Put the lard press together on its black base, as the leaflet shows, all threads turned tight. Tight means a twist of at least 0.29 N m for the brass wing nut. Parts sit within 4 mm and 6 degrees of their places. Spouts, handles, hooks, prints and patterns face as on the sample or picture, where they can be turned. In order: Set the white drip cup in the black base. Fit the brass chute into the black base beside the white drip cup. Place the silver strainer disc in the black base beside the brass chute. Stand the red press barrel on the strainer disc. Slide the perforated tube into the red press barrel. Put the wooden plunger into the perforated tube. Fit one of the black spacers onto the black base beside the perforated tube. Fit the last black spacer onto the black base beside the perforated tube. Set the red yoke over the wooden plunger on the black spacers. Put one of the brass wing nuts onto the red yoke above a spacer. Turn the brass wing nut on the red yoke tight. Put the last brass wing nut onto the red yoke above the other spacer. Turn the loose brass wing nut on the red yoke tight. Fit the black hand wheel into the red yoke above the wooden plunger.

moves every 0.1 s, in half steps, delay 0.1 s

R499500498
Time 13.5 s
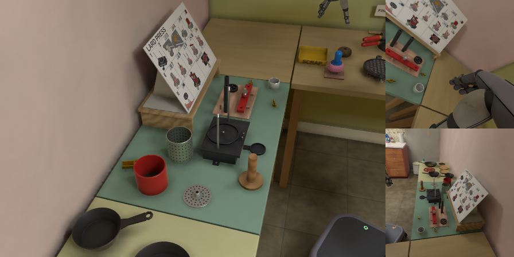C541 R617644560500600500422500562081t513490603i518589604m503590605r489590602e708615560

B501501505
B502503517
B504505534
B505507549
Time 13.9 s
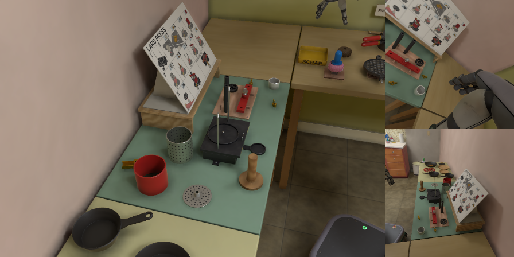C541 R611644556500600500419500558081t513490603i518589604m503590605r489590602e701615562

B507509560
B507511567
R498498497 B508511568
B507510564
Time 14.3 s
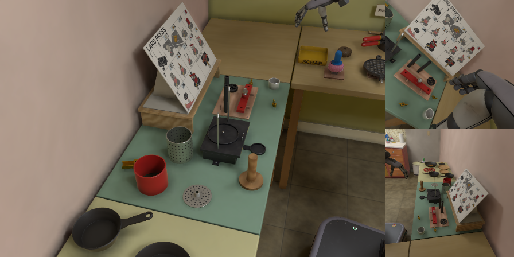C541 R588644541500600500409500542081t513490603i518589604m503590605r489590602e677615563

B506509556
B505507545
B503504529
B501502512
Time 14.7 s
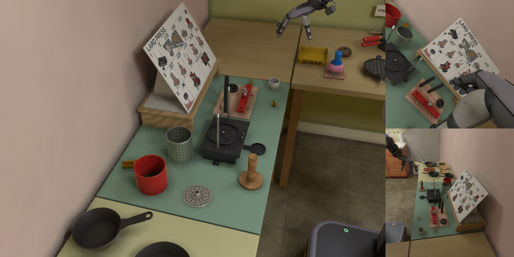C541 R574644527500600500404500529081t513490603i518589604m503590605r489590602e659615562

hold
hold
hold
hold
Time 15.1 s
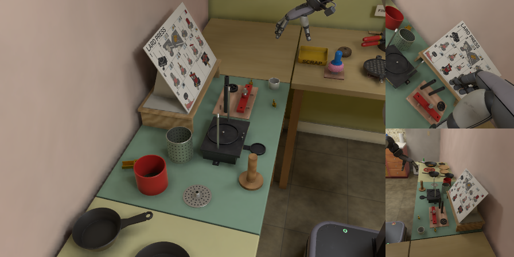C541 R575644527500600500404500529081t513490603i518589604m503590605r489590602e659615562

hold
R499506498e500510500
R501520497e500522500
R501538497e501540502
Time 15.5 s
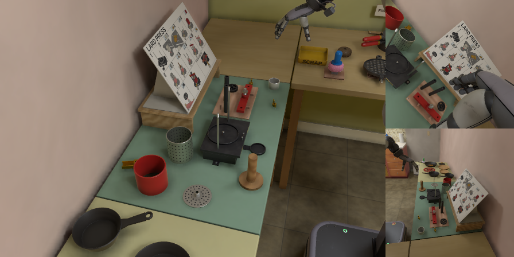C541 R575645527500600500404500529081t513490603i518589604m503590605r489590602e659617562

R499552498e501550502
R499562498e501556502
R499560498e501556502
R501554497e501554502
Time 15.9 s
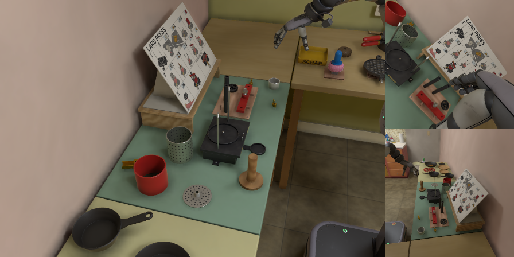C541 R575655527500600500404500529081t513490603i518589604m503590605r489590602e659626562

R501548497e501552502
R501548497e500550500
R499548498e500550500
R499548498e500550500
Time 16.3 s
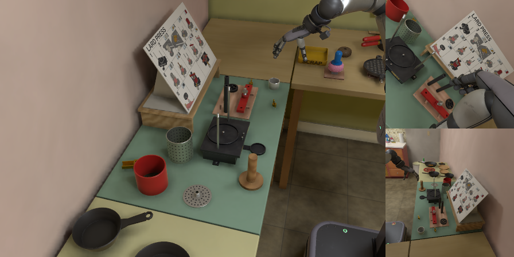C541 R575664526500600500404500529081t513490603i518589604m503590605r489590602e659635562

R499546498e500550500
R499540498e502548499
R501528497e501538497
R501512497
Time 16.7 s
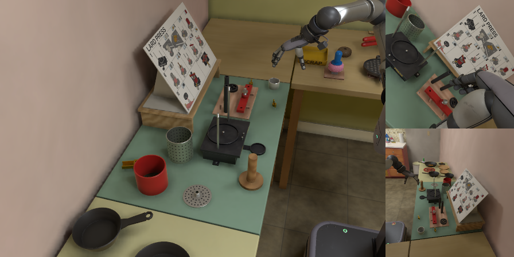C541 R574672527500600500404500529081t513490603i518589604m503590605r489590602e659643562

hold
hold
hold
hold
hold
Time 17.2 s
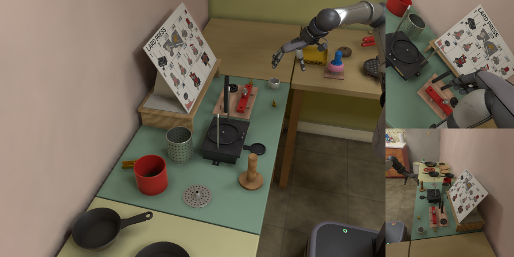C541 R575672527500600500404500529081t513490603i518589604m503590605r489590602e659644561

Rr500495501
Ri501500500m501500500r500472498
Ri502500500m502500500r501448478
Rr502453460
Rr501474458
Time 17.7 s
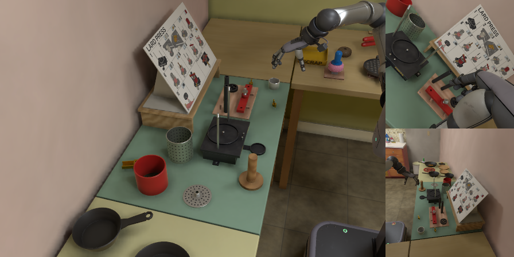C541 R575672527500600500404500529081t513490603i519589604m505590605r491548592e659644561

Rr500493477
Rr501499492
Rr500500496
R501504509t500507501i500490501m500493500
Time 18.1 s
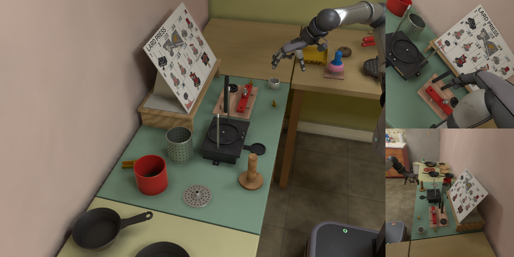C541 R575672527500600500404500529081t513489603i520589604m505590605r491533559e659644561

R501516532500502500500t500512501i500486501m500488500e506536517
R502532560500506500500t500508501i500492501m500488500e516556525
R504548589500508500500t500505500i500496500m500495500
R506558607500508500500t500501500i500501500m501500500
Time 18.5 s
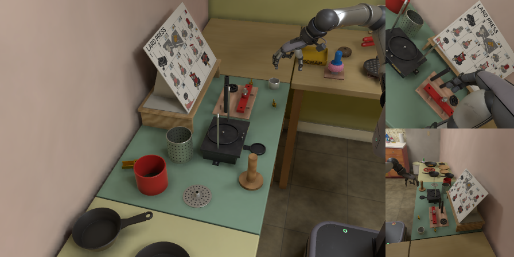C541 R575676534500600500405500531066t513499605i520577606m505578605r491533556e661652565

R507562616500508500500t500511501i500494500m500496500r500501499
R507564619502510499500t500503500i500499500m500497500
R507564619502510499500t500514500i500495500m500493499
R507566616502510499500t500498500i500501500m500499500
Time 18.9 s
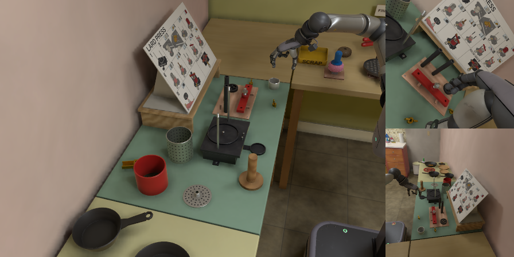C541 R576687554500600499407500536057t513505605i520574606m505575605r491534555e668665568

R507566616501508502500m500501500
R506568614503508501500t500494499
R507572612502510499500
R505580606502510499500
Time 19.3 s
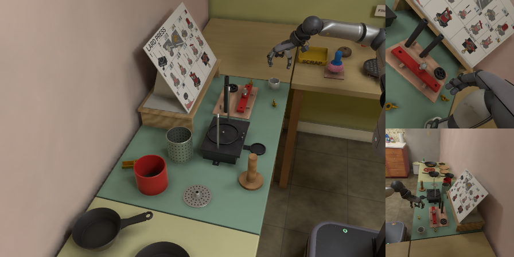C541 R577699576500600500408500540058t513504605i520575606m505575605r491534555e672674568

R505588598500508500500
R506592581501506502500
R505586556
R503566531503502501500
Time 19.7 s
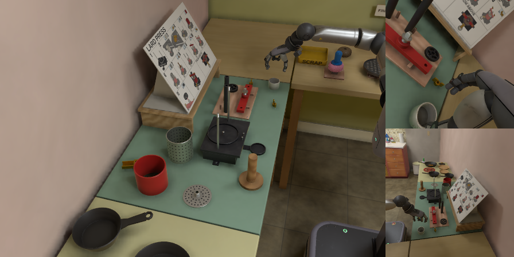C541 R578715592500600499410500545059t513504604i520575606m505575605r491534555e672676568

R500536512
hold
R499500498
hold
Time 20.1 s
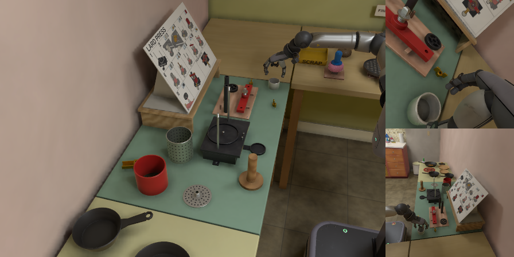C541 R578722595500600500411500545059t513504604i520575606m505575605r491534555e672677568

hold
hold
hold
R500496496
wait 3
R500520496
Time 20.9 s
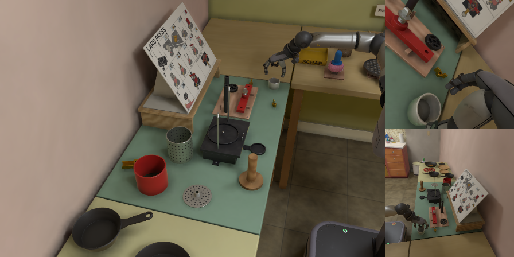C541 R578721595500600500411500545059t513504604i520575606m505575605r491534555e672677568

R499542491498502501500
R501558490
R501556494
R501538497
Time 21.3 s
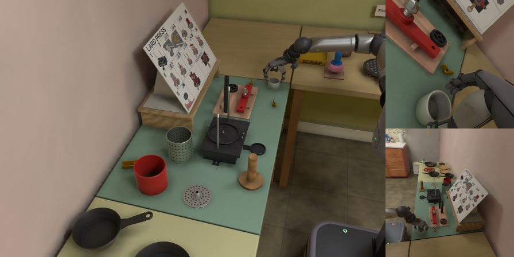C541 R578730594500600499411500546059t513504604i520575606m505575605r491534555e672677568

hold
hold
hold
Rt500506500i500498499m500496500
Rt500507500i500497499m500495500
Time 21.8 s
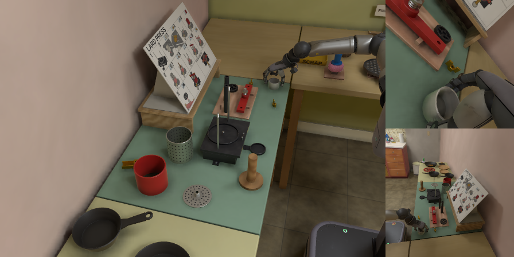C541 R578732594500600499411500546057t513505604i520574606m505574605r491534555e672677568

Rt500507500i500496500m500495500
Rt500506500i500494500m500495500
Rm500495500
Rt500499500i500495500m499500500
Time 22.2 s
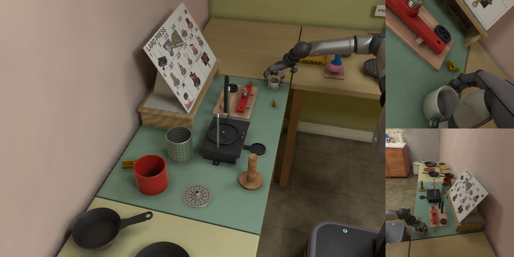C541 R578732594500600499411500546045t513511604i520568605m505569605r491534555e672677568

Rt500504500i500499500m500499500
Rt501513499i500496500m500495499r500500499
Rt501522496i499492499m500490498r500500498
Rt501522496i499490499m500489498
R501496497t501522495i499488498m500488497r500500498
R498480489502496499500m500487497r500500498
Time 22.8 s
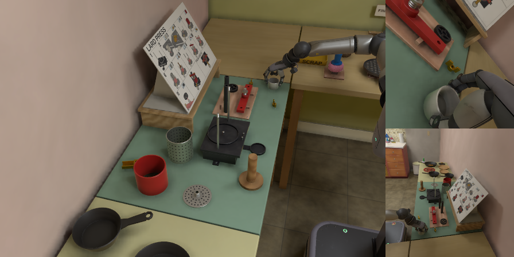C541 R578732594500600499411500546042t513513604i520568605m505569605r491534553e672677568

R491462475502492499500r500500498
R482452445500484500500i499489499r500500498
R473454416500476500500
R468464393500468500500r500501498
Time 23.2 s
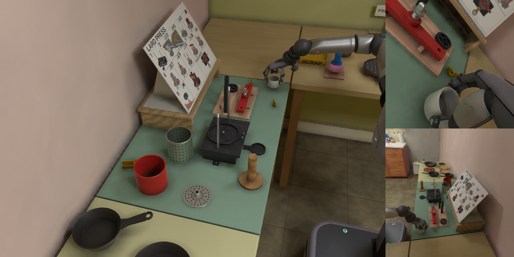C541 R576726588500600500408500540042t513513604i520567605m505568605r491534551e672676569

R464472383500466500500
R464480379500464500500
R464484379500464500500t502522495r500501498
R464488379498464501500
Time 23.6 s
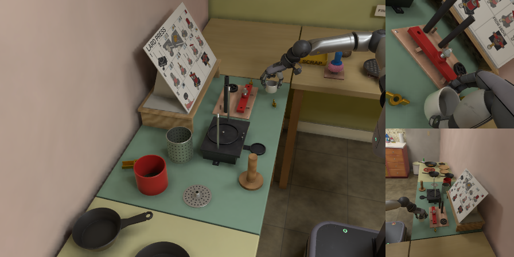C541 R570722568500600500402500520042t513513604i520567605m505568605r491535549e667671569

R464490379498464501500
R464492379498464501500
R464492379500464500500
R464492379500464500500e428458487
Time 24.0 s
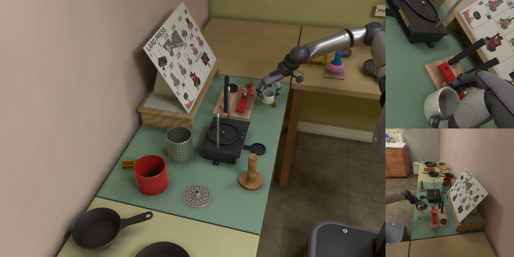C541 R564720546500600500400500498042t513513604i520567605m505568605r491536548e656662568

R464492379500464500500
R464494379498464501500
R464496379498464501500
R464498379498466501500
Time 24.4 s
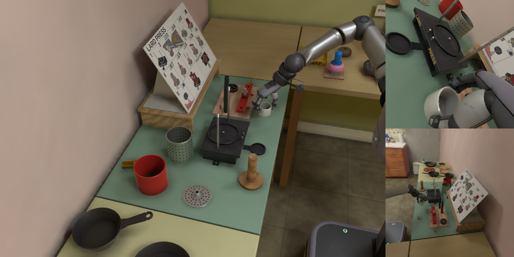C541 R557719525500600500403500476042t513513604i520567605m505568605r491536548e642655564

R464500379500466500500
R465508380500466500500
R465516385500466500500
R472526407498472501500
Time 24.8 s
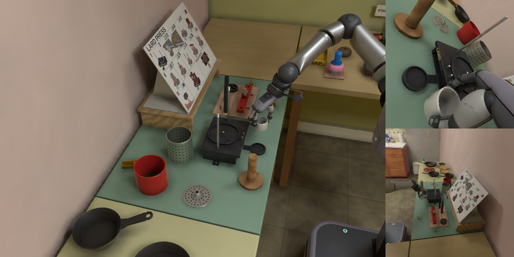C541 R551720504500600500410500456042t513513604i520567605m505568605r491536548e626651556

R481532432498480501500
R491524463
R497510483
R500502496500498500500
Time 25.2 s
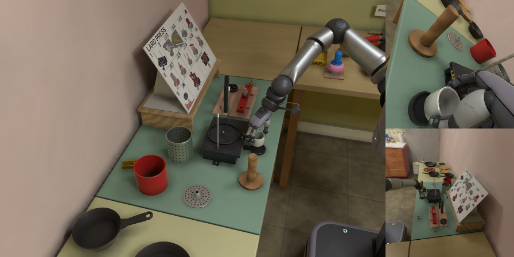C541 R547725493500600499416500446042t513513604i520567605m505568605r491536548e618653551

hold
R502498499
hold
R502498499
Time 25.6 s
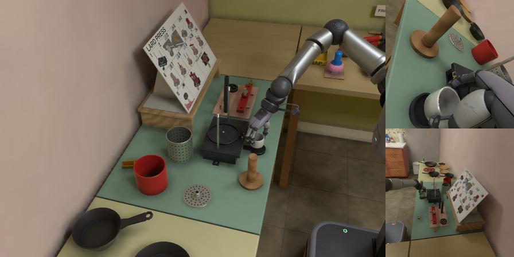C541 R547725493501600499416500445042t513513604i520567605m505568605r491536548e618653551

R503506498501500502500
R505512497502500503500
R507518496500500504500
R507520496500500504500
R505524497
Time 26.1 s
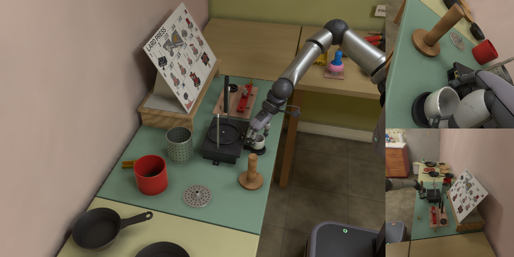C541 R548728492499600500416499445042t513513604i520567605m505568605r491536548e618653551

R502524496
R502518496
hold
hold
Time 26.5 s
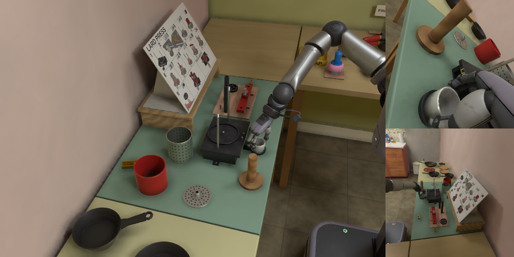C541 R548731492498600500416498445042t513513604i520567605m505568605r491536548e617655551

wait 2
Rt501516497i499492499m500491498r500500499
Rt500506500i500497500m500497500r500500499
Rt500499500i500501500m500501500r500500501
Rt500498500i500502500m500502500r500500501
Rt500498500i500504500m500503500
Rt500497500i500504500m500504500
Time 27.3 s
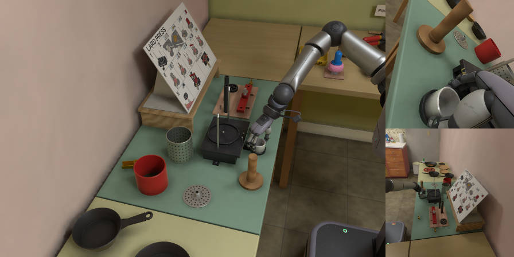C541 R549732492498600500416498445046t513511604i520568605m505570605r491536548e617655551

Rt500493500i500506500m500506500r500499503
Rt500494500i500504500m500503500r500499504
Rt500496500r500499505
Rt500499500r500499504
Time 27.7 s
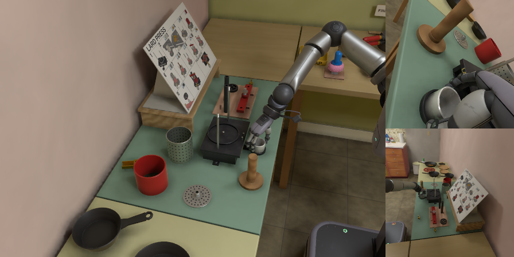C541 R549732492498600500416498445057t513505605i520574605m505575605r491535551e617655551

R501496497r500499503
R499476498r500499502
R499450498
R500416500
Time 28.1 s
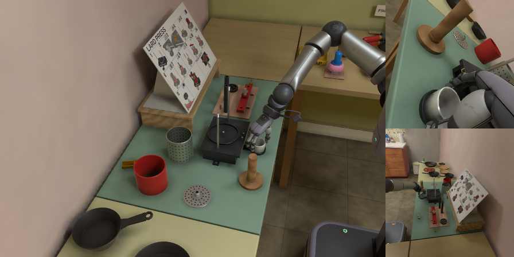C541 R548730492498600500416498445058t513504605i520574605m505575605r491534555e618653551

R502392499
R502378496
R502378496
R502394496
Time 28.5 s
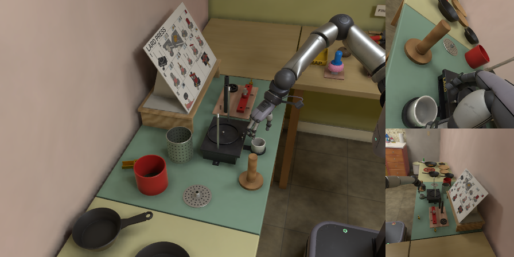C541 R548711492498600500416498445058t513504605i520574605m505575605r491534555e624647552

R501418497
R501450497
hold
hold
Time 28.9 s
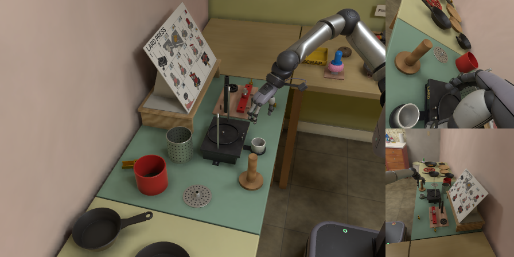C541 R549698492498600500416498445058t513504605i520574605m505575605r491534555e626644552

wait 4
R499500498
hold
hold
R502500499
hold
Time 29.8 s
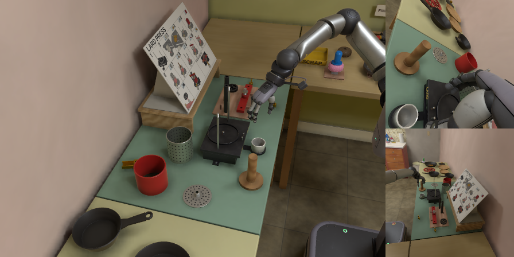C541 R549698492498600500416498445058t513504605i520574605m505575605r491534555e626644552

hold
B501500502
B503502508
B506504516
B509506525
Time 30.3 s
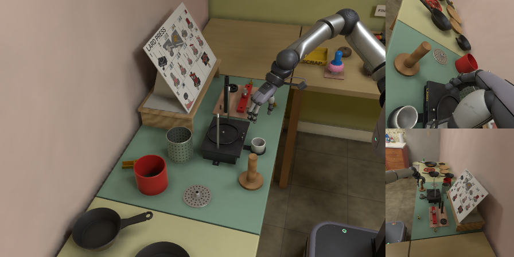C541 R547698490498600500418498443058t513504605i520574605m505575605r491534555e623644551

B512508534
B514510543
B517511550
B520513556
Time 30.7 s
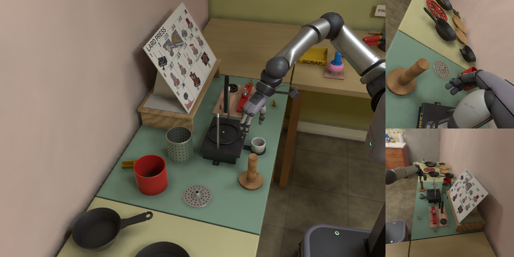C541 R537698472498600500425498434058t513504605i520574605m505575605r491534555e604644543

B522515562
R498500497 B523516568
B525517573
B526518577
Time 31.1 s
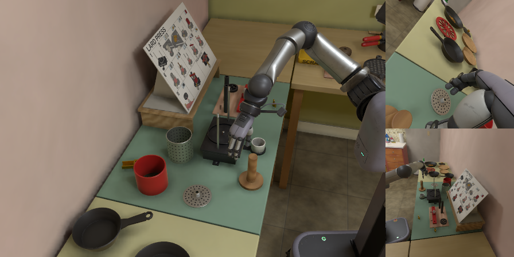C541 R524698442498600499440498420058t513504605i520574605m505575605r491534555e577644525

B527519580
B527520582
B528520582
B528520582
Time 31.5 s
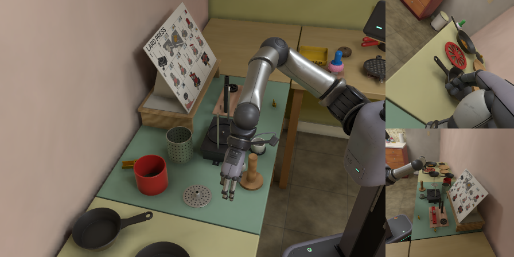C541 R518698403498600499461498408058t513504605i520574605m505575605r491534555e549644496

B528520582
B527519580
B526518577
B525518573
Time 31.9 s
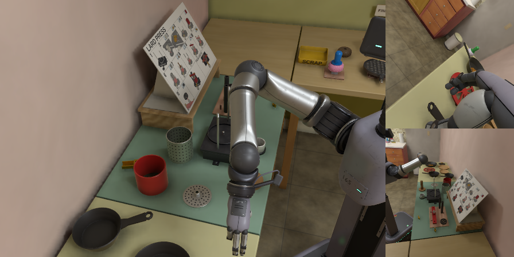C541 R522698364499600498484498401058t513504605i520574605m505575605r491534555e530644462

B523517568
B521515562
B519513556
B517511550
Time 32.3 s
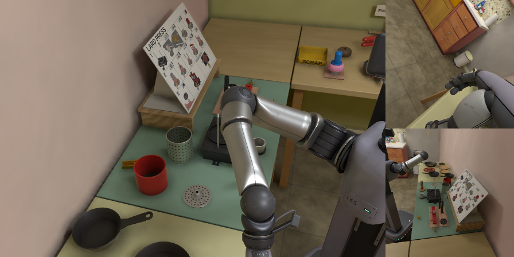C541 R531698335499600498503498400058t513504605i520574605m505575605r491534555e521644432

B515509542
B512508534
B509506526
B506504517
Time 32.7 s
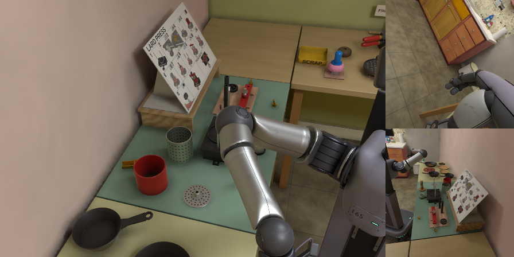C541 R539698319499600498514498401058t513504605i520574605m505575605r491534555e518644415

B503502508
hold
hold
hold
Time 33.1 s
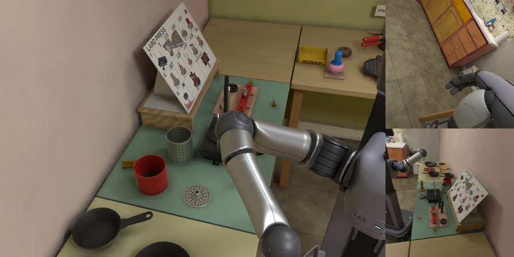C541 R540698318499600498515498401058t513504605i520574605m505575605r491534555e518644413

hold
hold
R499500498500502500500
R489502493497506502500
R469506484492514503500
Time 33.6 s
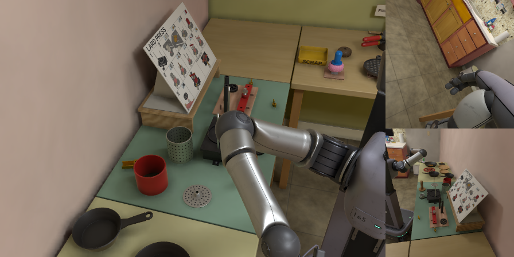C541 R539698317499600497514498401058t513504605i520574605m505575605r491534555e518644413

R446510475486522504500e506488498
R423514468482530505500e510482496
R401514468477536508500e514476496
R381510473470536509500e515476498
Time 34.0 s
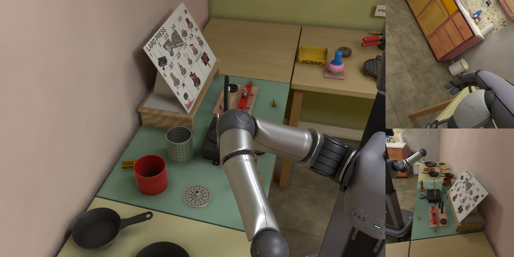C541 R527700312495599488498488401058t513504605i520574605m505575605r491534555e519642412

R369504483467534511500e516474499
R362498499469528510500e520470502
R360492518470520509500e522468501
R365486541478512507500
